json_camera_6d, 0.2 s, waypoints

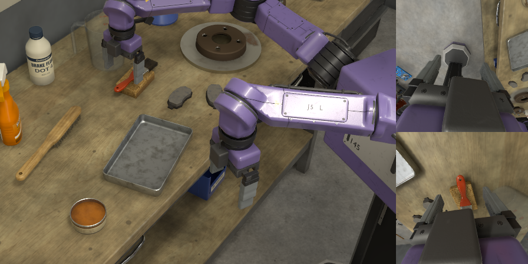R -203 -167 1802, -5 72 69, -82 -43 39, 94. L 64 101 1290, -5 72 69, -50 -62 60, 94. Camera 1225, 5 -72 -69
{"right": {"position": [-0.203, -0.167, 1.802], "rotation": [-0.577, 0.546, -0.608, -0.815, -0.430, 0.388], "gripper": 0.094}, "left": {"position": [0.064, 0.101, 1.290], "rotation": [-0.862, 0.322, -0.392, -0.505, -0.617, 0.604], "gripper": 0.094}}

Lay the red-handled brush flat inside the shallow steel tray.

{"right": {"position": [-0.204, -0.164, 1.805], "rotation": [-0.577, 0.546, -0.607, -0.815, -0.431, 0.388], "gripper": 0.054}, "left": {"position": [0.064, 0.101, 1.290], "rotation": [-0.862, 0.321, -0.392, -0.504, -0.617, 0.604], "gripper": 0.094}}
